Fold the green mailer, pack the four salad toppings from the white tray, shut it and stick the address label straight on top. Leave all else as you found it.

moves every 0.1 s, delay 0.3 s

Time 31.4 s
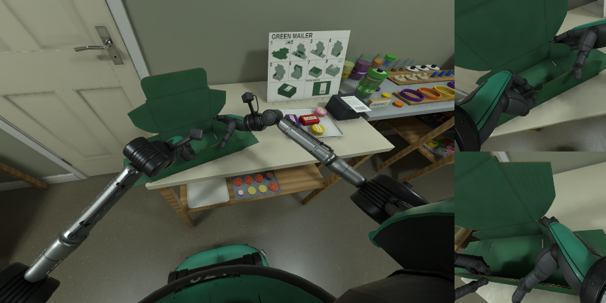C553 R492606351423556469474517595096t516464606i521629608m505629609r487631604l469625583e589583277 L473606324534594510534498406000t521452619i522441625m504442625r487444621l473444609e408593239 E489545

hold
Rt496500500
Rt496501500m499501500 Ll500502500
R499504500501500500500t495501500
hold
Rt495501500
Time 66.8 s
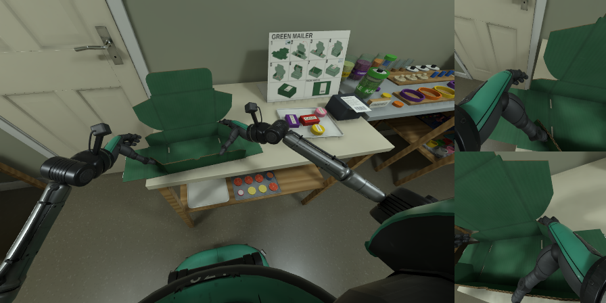C553 R495606345419556484492516598096t516463606i521630607m504630608r488631604l469625583e597583269 L432606334554574540564495423096t516525615i521384618m504382619r487382615l473388596e404594215 E489545

hold
Lt505501499
Rr500499500 Lt505502499
Lt506503498
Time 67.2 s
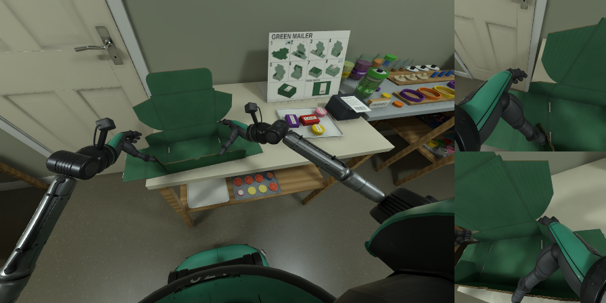C553 R495606345419556484492516598096t516463606i521630607m504630608r487631605l469625583e597583269 L432606335554574540564495423096t512525615i521382617m504382618r487381615l473387596e405594217 E489545

Rr501499500 Lt506503499
Rr501500500l500500499 Lt506503499
Lt506503499
Rt487507504 Lt504502499
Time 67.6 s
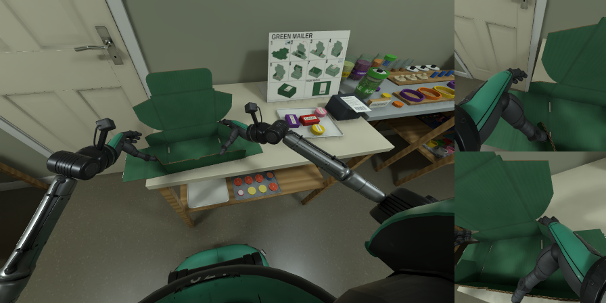C553 R495606345419556484492516598096t516463606i521630607m504630608r487630605l469625583e597583269 L432606335554574540564495424096t514524615i521382617m504382618r487381615l473387596e405594217 E489545

Rl500501499
hold
Rl499502497 Lt501501500
L500500502
